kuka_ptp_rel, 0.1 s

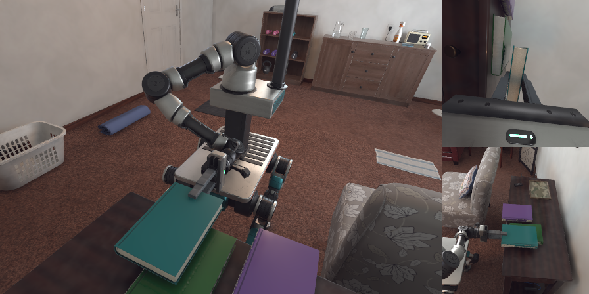R joints 44 106 43 122 141 95 -154, 549 87 776, 100 -1 -2, 2 0 100, 32. Torso joints 154. Camera 996 338 1267, -79 -32 -53, -41 91 6

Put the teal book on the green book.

PTP_REL {A1 -2.52, A2 -0.01, A3 0.64, A4 -1.04, A5 1.45, A6 1.10, A7 0.34}
GRIP(0.3)
